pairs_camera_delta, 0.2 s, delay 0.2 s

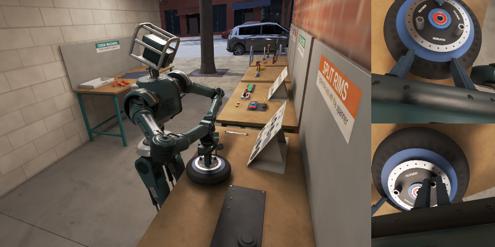R 116 204 1108, 8 90 42, -59 38 -71, 12. L 134 168 1240, -6 93 -36, -99 0 17, 70. Base. Camera 749, -8 -91 -41

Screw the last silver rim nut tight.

R: position x=+0 y=+0 z=-1 rotation rx=+4.2 ry=+50.7 rz=+23.4 grip=-4 | L: position x=+1 y=+6 z=+5 rotation rx=+1.2 ry=-0.3 rz=-0.2 | base forward=+0 left=+0 turn_left=+0.0
